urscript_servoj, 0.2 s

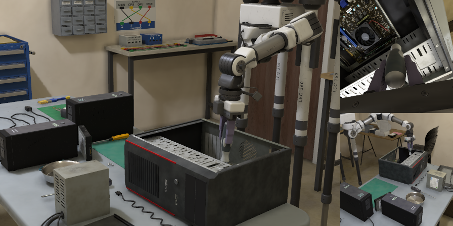R joints -71 113 110 85 65 70 -164, 746 301 235, 7 0 -100, 37 93 2, 31. Torso joints 675. Base. Camera 1837 1256 731, -64 -71 -28, -75 67 1
servoj([-1.2442, 1.9667, 1.9138, 1.4852, 1.1326, 1.2242, -2.8691])
rq_move(183)
set_torso([0.675])
set_base([0.000, 0.000, 0.0000])

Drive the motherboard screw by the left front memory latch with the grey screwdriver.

servoj([-1.2430, 1.9576, 1.9181, 1.4857, 1.1404, 1.2184, -2.8537])
rq_move(205)
